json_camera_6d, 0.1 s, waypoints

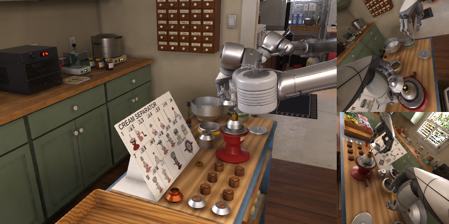R 396 -125 1465, 2 94 35, -97 11 -23, 30, tips 15 28 134, 26 74 135, 7 74 136, -11 43 71. L 254 -43 1267, 16 95 25, 24 21 -95, 52, tips 13 -16 134, 26 -85 135, 7 -85 135, -11 -46 60. Base. Camera 679, -2 -93 -35
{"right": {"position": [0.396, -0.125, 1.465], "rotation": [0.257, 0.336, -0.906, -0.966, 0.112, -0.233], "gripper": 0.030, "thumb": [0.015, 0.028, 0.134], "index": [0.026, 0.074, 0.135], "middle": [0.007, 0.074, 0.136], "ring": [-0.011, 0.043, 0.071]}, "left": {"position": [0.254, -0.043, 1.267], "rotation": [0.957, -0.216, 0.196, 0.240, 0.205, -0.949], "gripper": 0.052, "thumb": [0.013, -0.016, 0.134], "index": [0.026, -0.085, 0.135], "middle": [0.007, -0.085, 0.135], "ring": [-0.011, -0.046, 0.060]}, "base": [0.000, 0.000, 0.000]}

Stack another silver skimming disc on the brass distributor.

{"right": {"position": [0.396, -0.125, 1.464], "rotation": [0.258, 0.336, -0.906, -0.966, 0.111, -0.233], "gripper": 0.030, "thumb": [0.015, 0.028, 0.134], "index": [0.027, 0.074, 0.135], "middle": [0.007, 0.074, 0.135], "ring": [-0.011, 0.044, 0.071]}, "left": {"position": [0.257, -0.044, 1.272], "rotation": [0.957, -0.215, 0.195, 0.240, 0.209, -0.948], "gripper": 0.038, "thumb": [0.014, -0.039, 0.130], "index": [0.025, -0.073, 0.134], "middle": [0.006, -0.073, 0.133], "ring": [-0.011, -0.045, 0.061]}, "base": [0.000, 0.001, 0.001]}
